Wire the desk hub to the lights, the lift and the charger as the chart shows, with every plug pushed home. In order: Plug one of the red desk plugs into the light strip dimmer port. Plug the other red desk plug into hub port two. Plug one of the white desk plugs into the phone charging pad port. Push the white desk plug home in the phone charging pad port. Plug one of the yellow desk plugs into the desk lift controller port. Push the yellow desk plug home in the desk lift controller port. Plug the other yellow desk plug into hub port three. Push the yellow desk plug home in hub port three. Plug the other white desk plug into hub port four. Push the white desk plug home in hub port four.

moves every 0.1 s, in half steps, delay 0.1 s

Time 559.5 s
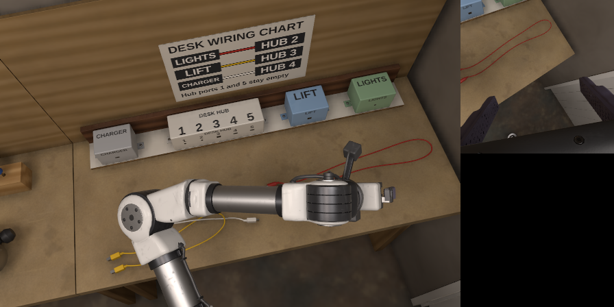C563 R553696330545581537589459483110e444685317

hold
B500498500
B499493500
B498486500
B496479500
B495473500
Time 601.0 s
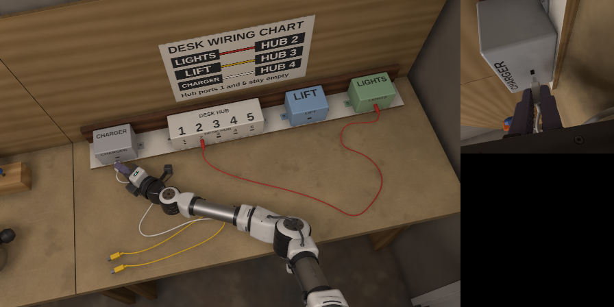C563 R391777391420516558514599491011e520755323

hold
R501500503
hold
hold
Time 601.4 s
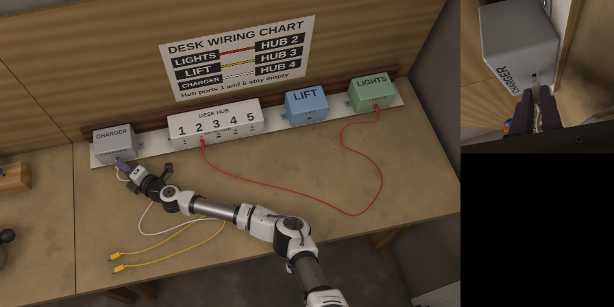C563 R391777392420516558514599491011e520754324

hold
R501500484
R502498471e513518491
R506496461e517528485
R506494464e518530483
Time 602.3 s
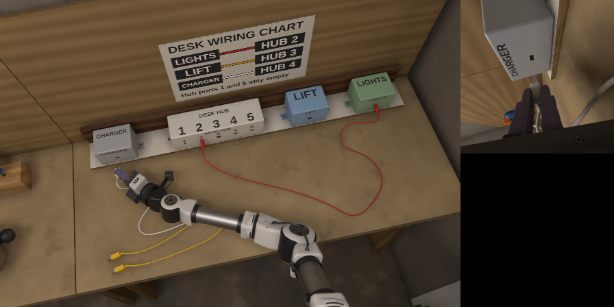C563 R392776385420516558514599491011e524759321

hold
R498504522502500501500
R495508542
R496508545e479480511
R498502529e489468521
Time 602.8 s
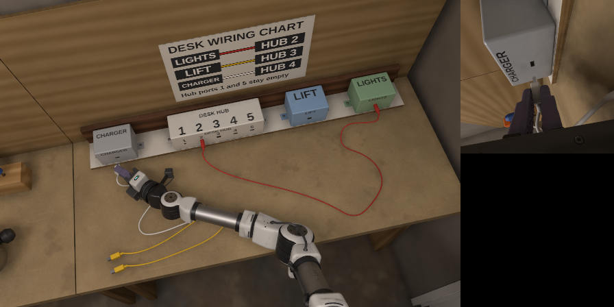C563 R392777389420515558513599492011e521759321

Re497472520
R501500506
hold
hold
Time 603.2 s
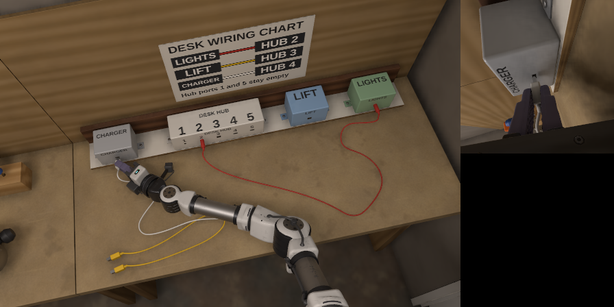C563 R391777392420515558513599492011e520754324

hold
R501498487
R504498472e514520490
R506496461e518532483
R504494463e517532480
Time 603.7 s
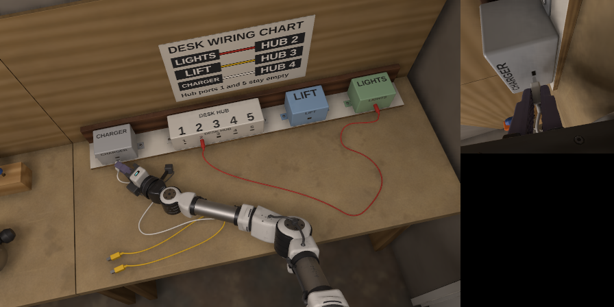C563 R392777390420515558513599492011e521756323

R503494476
hold
hold
hold
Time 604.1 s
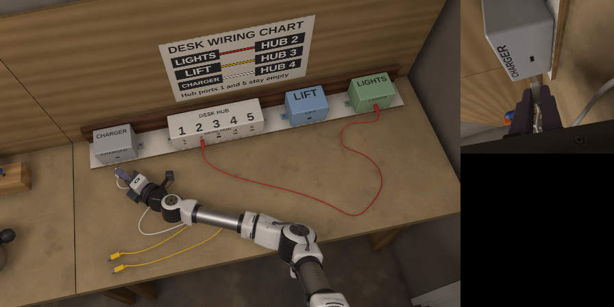C563 R393776385420515558513599492011e524760321

R500500500
R500500504
R494504520
R487508536e475470517
R489506533e478464520
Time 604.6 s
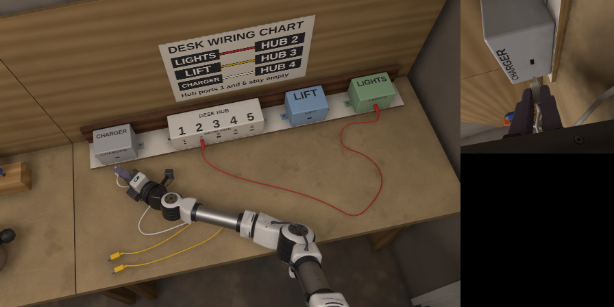C563 R392777388420515558513599492011e523759321

R496502518e490474515
R501500506e499490506
Re501498503
hold
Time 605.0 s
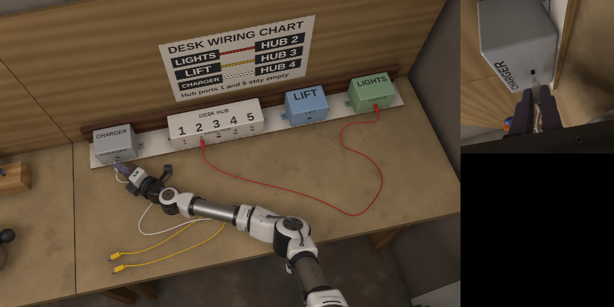C563 R391777391420515558513599492011e520755324

hold
hold
R502500485e506510494
R502498471e512520489
R506496461e518528483
